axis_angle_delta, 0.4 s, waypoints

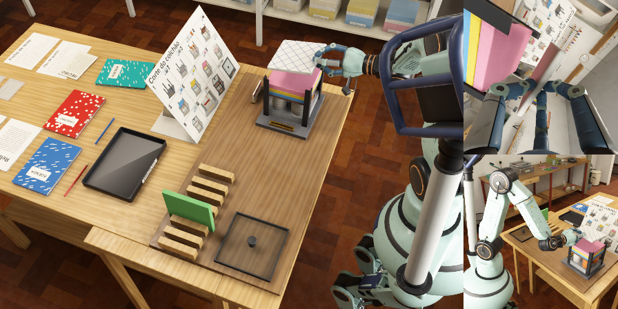R 448 -179 290, 96 18 -21, 21 3 98, 12, tips 0 -18 146, 9 7 144, -9 7 144. Base. Camera -40 807 1257, 40 -44 -80, -79 -61 -6

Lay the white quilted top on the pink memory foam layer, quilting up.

position: -0.2 -0.4 -1.6; rotation: -0.59 -0.40 -0.70 0.3; gripper: 0.1; thumb: 0.0 0.5 -0.2; index: -0.2 -0.4 -0.2; middle: 0.2 -0.3 -0.2
base: 0.0 0.0 0.0
